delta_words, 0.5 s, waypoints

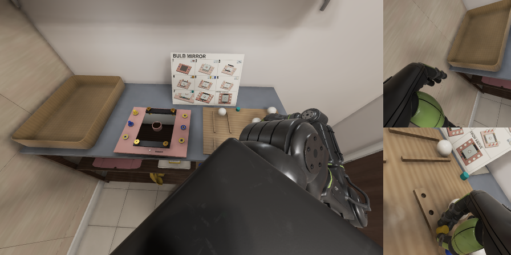R 398 581 387, 0 100 -1, -56 1 83, 9, tips 15 32 124, 24 56 126, 6 57 126, -10 40 66, -22 39 59. L -488 169 41, 0 100 0, 70 0 -72, 96, tips 15 12 123, 21 -106 124, 4 -106 125, -13 -107 122, -28 -104 102. Base. Head -44 55. Camera 619, 0 82 57, 100 0 0

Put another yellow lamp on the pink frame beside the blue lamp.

R left 1 up 11 tipaway 0 close 9t501515496i498493497m500493496r500500495l501500497 L right 0 B500500500 E501500
